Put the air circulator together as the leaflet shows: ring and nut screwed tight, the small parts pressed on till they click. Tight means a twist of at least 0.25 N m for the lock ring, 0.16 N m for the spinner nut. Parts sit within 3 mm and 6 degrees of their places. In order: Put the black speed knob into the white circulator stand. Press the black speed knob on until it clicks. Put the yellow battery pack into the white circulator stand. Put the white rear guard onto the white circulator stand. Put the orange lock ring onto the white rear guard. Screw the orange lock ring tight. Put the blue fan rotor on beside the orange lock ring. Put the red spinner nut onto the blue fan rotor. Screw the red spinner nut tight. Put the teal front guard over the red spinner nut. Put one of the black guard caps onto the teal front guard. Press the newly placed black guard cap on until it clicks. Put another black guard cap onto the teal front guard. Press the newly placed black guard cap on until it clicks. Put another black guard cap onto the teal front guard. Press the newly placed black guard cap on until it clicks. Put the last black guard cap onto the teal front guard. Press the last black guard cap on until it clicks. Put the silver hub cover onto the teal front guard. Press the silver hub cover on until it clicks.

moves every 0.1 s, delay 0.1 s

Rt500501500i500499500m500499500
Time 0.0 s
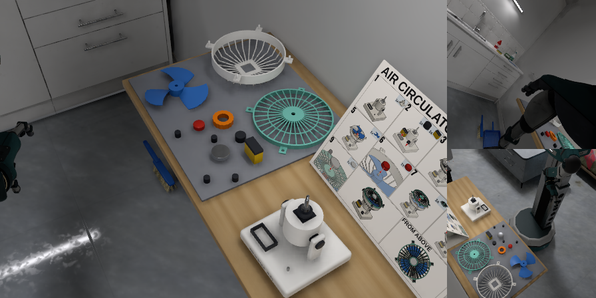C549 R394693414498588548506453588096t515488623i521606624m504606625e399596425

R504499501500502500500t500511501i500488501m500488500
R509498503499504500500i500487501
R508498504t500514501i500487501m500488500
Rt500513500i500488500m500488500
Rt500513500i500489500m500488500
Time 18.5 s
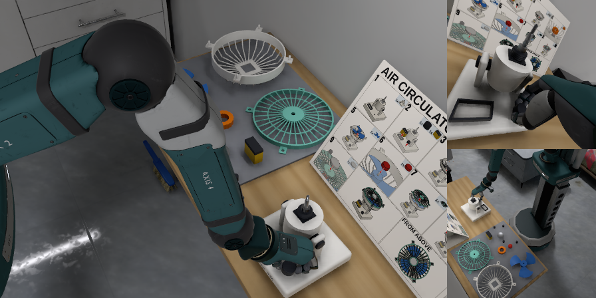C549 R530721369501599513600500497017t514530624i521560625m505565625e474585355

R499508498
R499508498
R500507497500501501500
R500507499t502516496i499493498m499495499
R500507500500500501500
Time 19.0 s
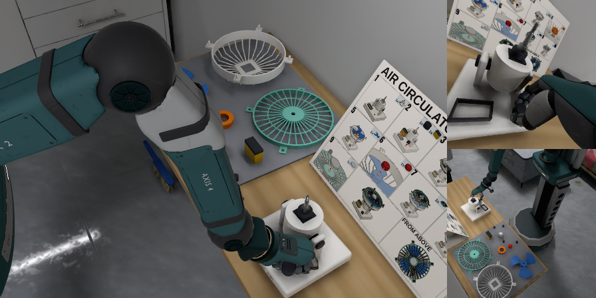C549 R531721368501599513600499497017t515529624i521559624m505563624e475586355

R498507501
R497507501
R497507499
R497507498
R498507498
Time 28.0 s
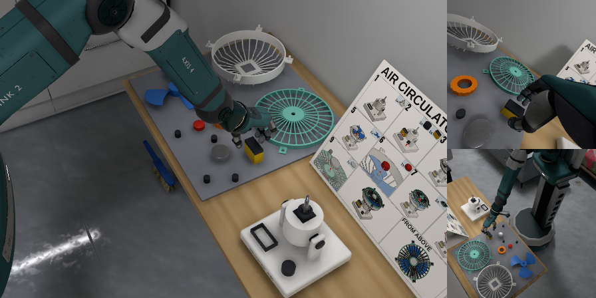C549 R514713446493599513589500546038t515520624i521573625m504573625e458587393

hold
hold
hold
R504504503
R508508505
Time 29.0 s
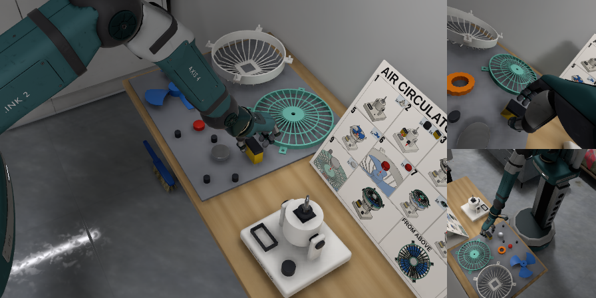C549 R517719447493599513589500546038t515520624i521573625m504573625e460593394

hold
hold
hold
Rt500505500i500496500m500496500
hold
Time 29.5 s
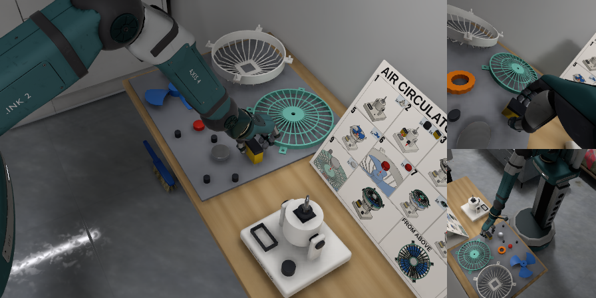C549 R517721447493599514589500546038t515520624i521573625m504573625e460594395

Rt500505500i500496500m500496500
Rt500504500i500496500m500496500
Rt500504500i500496500m500496500
Rt500504500i500496500m500496500
Rt500504500i500496500m500496500
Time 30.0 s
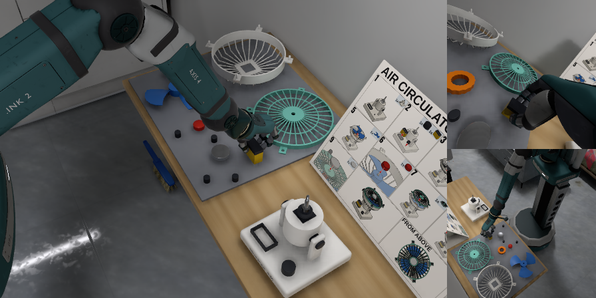C549 R517720447493599514589500546024t515527624i521567625m504566625e460594395

Rt500504500i500496500m500499500
Rt500501500i499500500
Rt500505498i500498499m501499499
Rt501508497i500495498m501497499
Rt501510497i500494498
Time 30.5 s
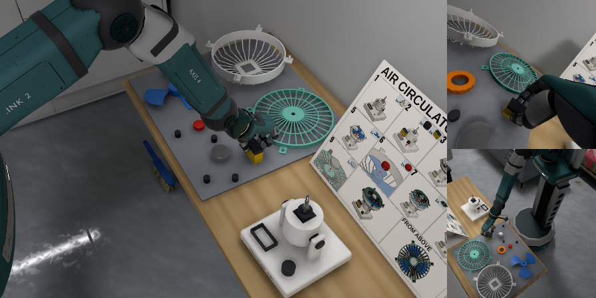C549 R517720447493599514589500546022t515529624i521565625m504566625e460594395

hold
R500500500499499499500m500497499
R500500501497496498500
R500500501495492497500
R499500502493488495500
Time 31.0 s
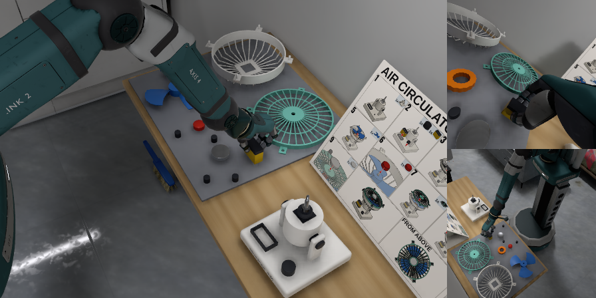C549 R517721447494599511587500550020t515530624i521565625m504565625e460594395

R498500502491485494500
R498501501491484493500
R498501501492484493500
R498501501492485493500
R498501501493487493500
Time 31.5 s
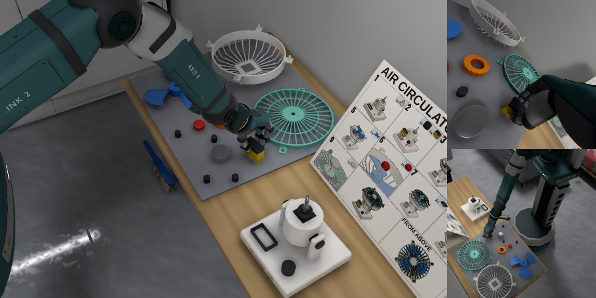C549 R517721448504600496572500569020t516530624i521565625m504565625e459594396

R498501500495490495500
R499501499497494497500
R499501499t499507498i500493499m500497499
hold
hold
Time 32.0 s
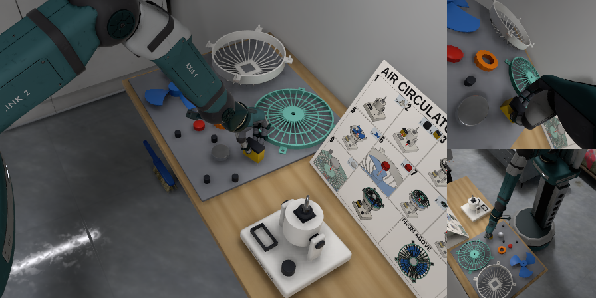C549 R516721448513599490560500580020t516530624i521566625m504565625e459594396

hold
Rt499504499i500497499m500499499
Rt500501500i500500499m500501500
Rt500498500i500502500m500502500
Rt500496500i500504500m500504500
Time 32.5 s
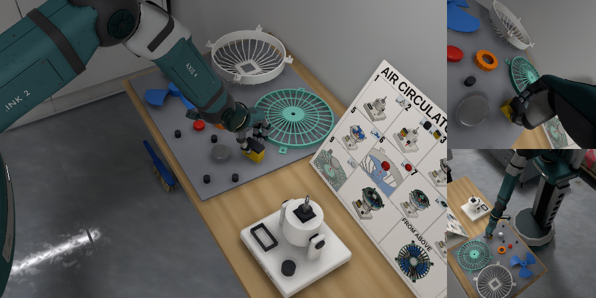C549 R516721448513599490560500580021t516530624i521567625m504566625e459594396

R500500500t500493500i500506500m500506500
Rt499493500i500506500
Ri500503500
hold
Ri500499500
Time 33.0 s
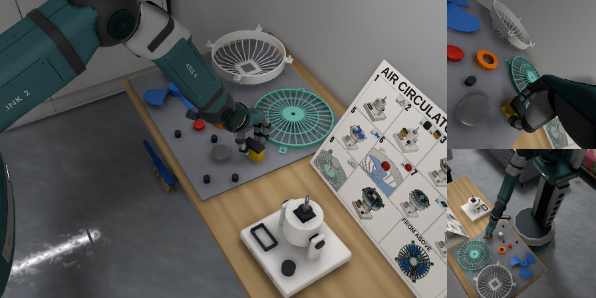C549 R516721448513599490560500580035t516523624i521573625m504572625e459594396

hold
hold
hold
hold
hold
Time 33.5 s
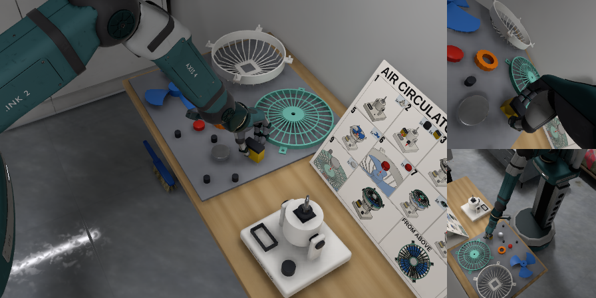C549 R516721448513599490560500580035t515522624i521572625m504572625e459594396

R501500500501501501500
R501500500502503502500
R501499500502505503500
R501499500503505503500
R501499500503505502500
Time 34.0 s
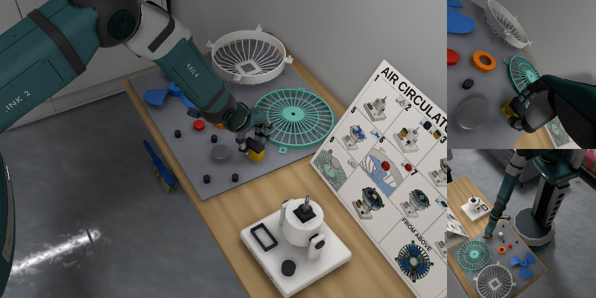C549 R516721448510599491564500577035t515522624i521572625m504572625e459594396

R501500500502504502500
hold
R500500500501501501500
hold
R500500500500500500500
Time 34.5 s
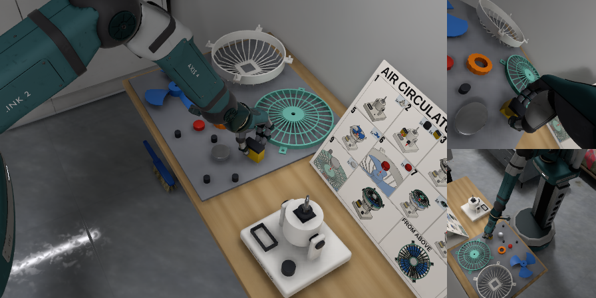C549 R517721448506600494568500573035t515522624i521572625m504572625e459595396

Rt500504500i500496500m500496500
hold
Ri500496500m500496500
Rt500503500i500496500m500496500
Ri500496500m500496500
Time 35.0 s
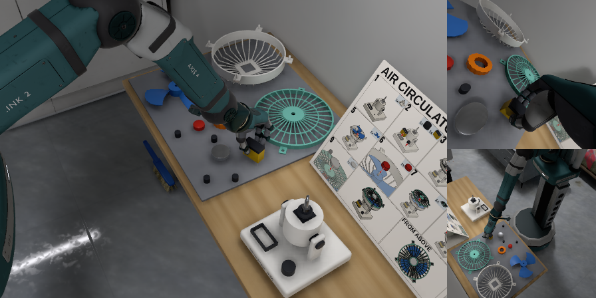C549 R517721448506600494568500573028t516525624i521568625m504568625e459595396

Rt500502500i500496500m500496500
Rt500503500i500496500m500496500
Ri500495500m500495500
Rt499500500i500499500m499500500
Rt500504499i499498499m500500499
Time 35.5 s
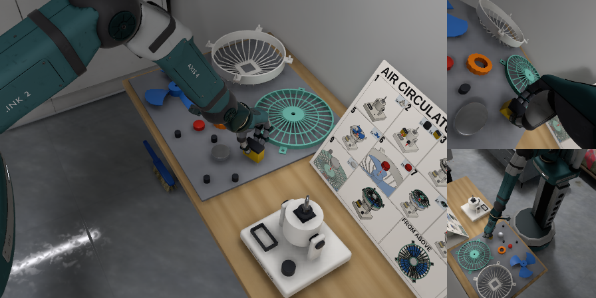C549 R517721448507600494568500573021t516527624i521563626m504563626e459595396

Rt500508498i499496498m500499499
Rt501510498i499495498m501497499
Ri500494498m500496499
hold
R500500500499497498500
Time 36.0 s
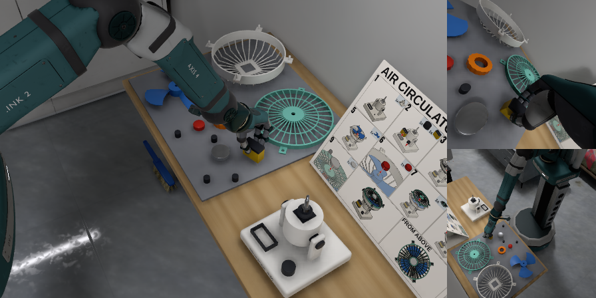C549 R517721448507600494568500573020t515528624i521563625m504564625e459595396

R499500500497494497500
R499500500496493496500t500509498
R499500501497493496500
hold
R499500500499498499500
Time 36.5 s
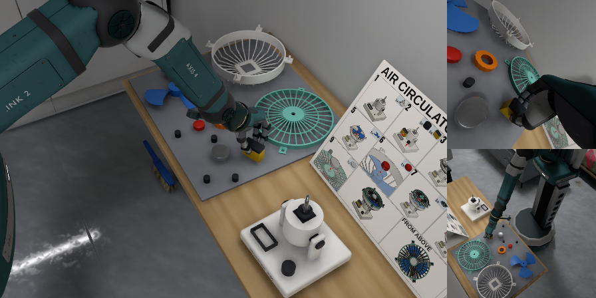C549 R517721448513599491561500579020t516528624i521563625m504563625e459595397

hold
R500500499500500500500
hold
hold
R500500500t500504499i500497499m500498499
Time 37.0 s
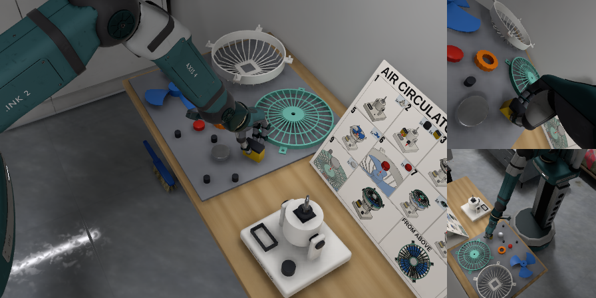C549 R516721448514599490560500580020t515528624i521563625m504563625e459595397

Rt500499500i500499500m500499500
Rt500498500i500502500m500502500
Rt500496500i500504500m500505500
Rt500494500i500508500m500509500
Rt500495500i500507500
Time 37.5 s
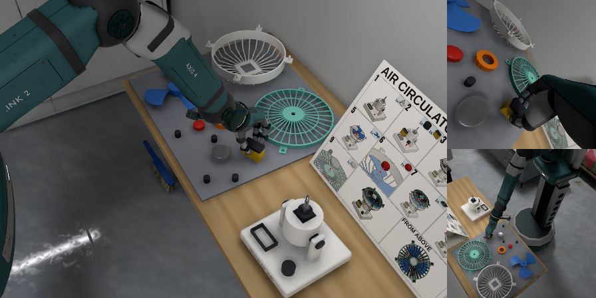C549 R516721448513599490560500580026t515525624i521566625m504567625e459595397

Rm500504500
hold
hold
hold
R501500500499500502500
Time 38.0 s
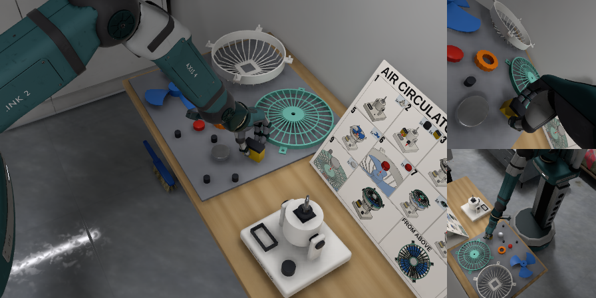C549 R516721448513599490560500580036t515521624i521572625m504572625e459595397

R502500500497500504500
R503500500496501505500
R503500500495501506500
R502501500495501507500
R502501500495500506500
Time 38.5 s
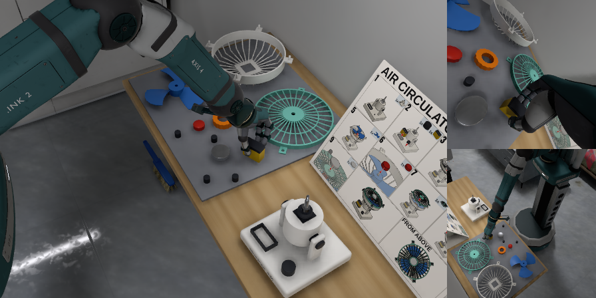C549 R517721448505598483560510579036t515521624i521572625m504572625e459596397

R502500500495500505500
R502499499496501504500
R501499499498501503500
R501500500
hold
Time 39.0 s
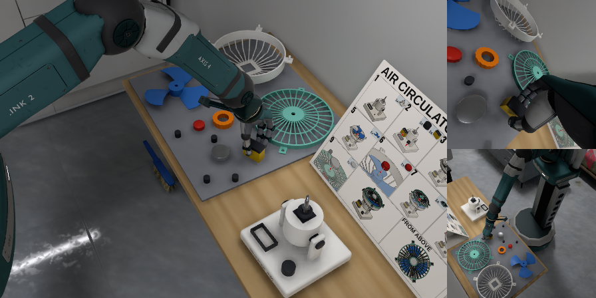C549 R518721447497597477560520578036t515521624i521572625m504572625e460598397

R500500500
Rt500505500i500496500m500495500
hold
Rm500495500
Rt500503500i500496500m500495500
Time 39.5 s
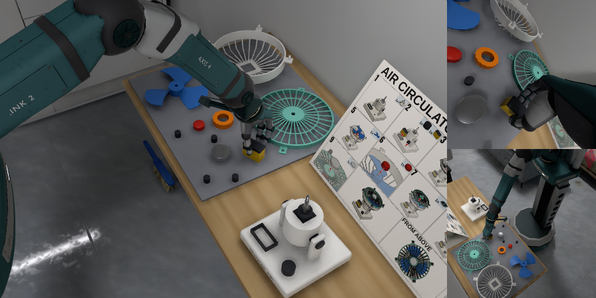C549 R518721448497597477560520578030t515524624i521569625m504569625e460598397

Rt500503500m500495500
Rt500503500i500497500m500495500
Rt500504500i500496500m500500499
Rt500499500m500501499
Rt500501500i500501500m500498499
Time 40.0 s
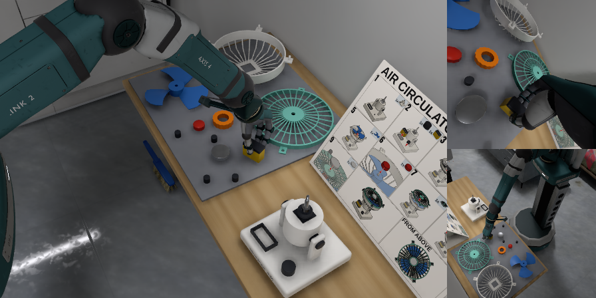C549 R518721448497597477560520578022t515527624i521565625m504565625e460598397

Rt500507498i500497499m500495499
Rt501515496i500493498m501493499
Rt501519495i499489497m501493498
hold
R500499500t501517495m500492497
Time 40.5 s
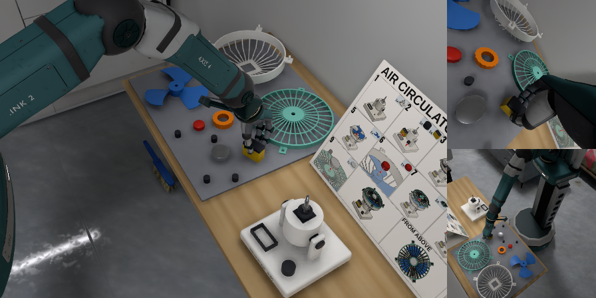C549 R518721448497597477560520578020t516529624i521564625m504563625e460598397

R500491500
R500482500
R500476500
R500477499
R500485500
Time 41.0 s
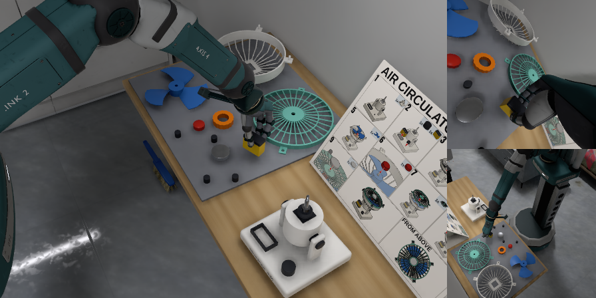C549 R518714448497597477560520578019t516529624i521564625m504563625e459593396

hold
hold
hold
hold
hold
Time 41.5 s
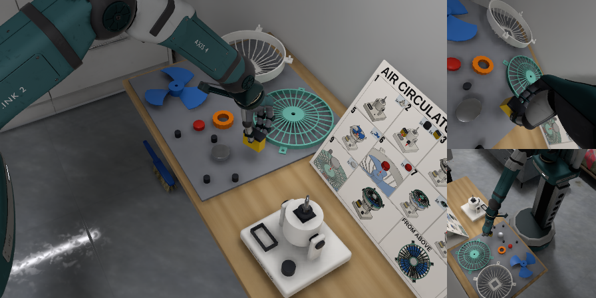C549 R518711448497597477560520578019t516529624i521564625m504563625e458591395

hold
R499499495501506503500
R498498490502513506500
R496498484503521510500
R495498480503528513500
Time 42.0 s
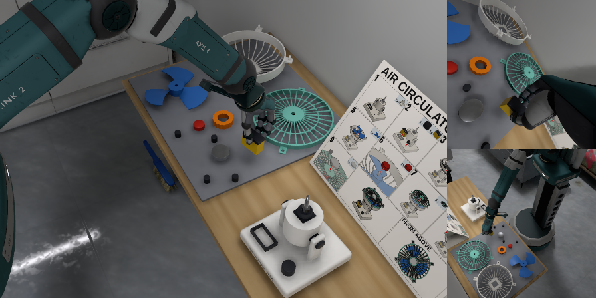C549 R517711445488597480568522570019t516529624i521564625m504563625e458590394

R494497478502531514500
R494497476502532514500
R493498476501532513500
R494498476501532512500
R495498476500532511500
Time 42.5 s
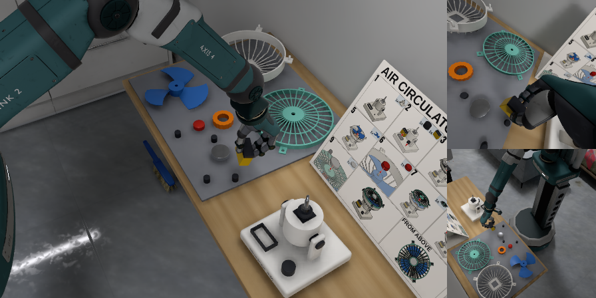C549 R512710434459591500588540524019t516530624i521564625m504563625e460586389

R497498477500533511500
R498498477499533510500
R497498477498532510500
R497498477497532509500
R497498477497532509500
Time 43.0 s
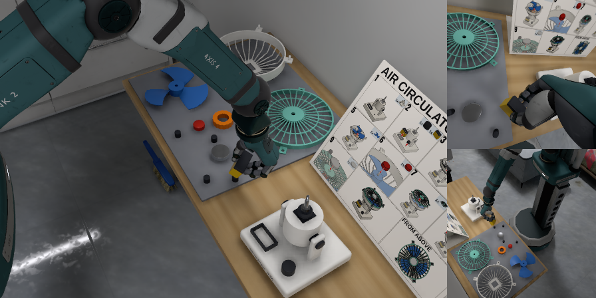C549 R509708423451583528577556471019t516530624i521564625m504563625e462582384

R497498477496532508500
R498498478496532508500
R499498478495532507500
R500497479494531507500t500516496
R500497480494531507500
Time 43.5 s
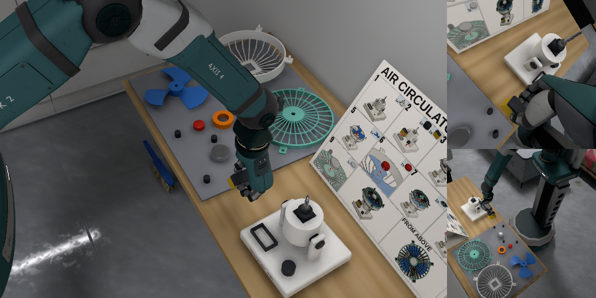C549 R509707413461579547543561433019t516530624i521564625m504563625e464580379

R501497480493531506500
R500497480492530506500
R501497481491530506500
R501497482491530505500
R502497482490529505500
